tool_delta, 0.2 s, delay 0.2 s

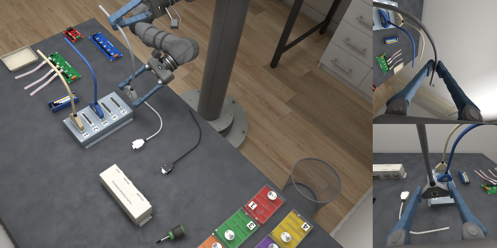R -122 955 789, -75 41 -52, -63 -19 75, 68. L -161 695 848, -86 30 -41, -18 -94 -30, 6. Camera 1073, 6 82 58, 100 -8 0

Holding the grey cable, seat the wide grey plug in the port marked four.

R502524536506501511490 L492502518492490489494
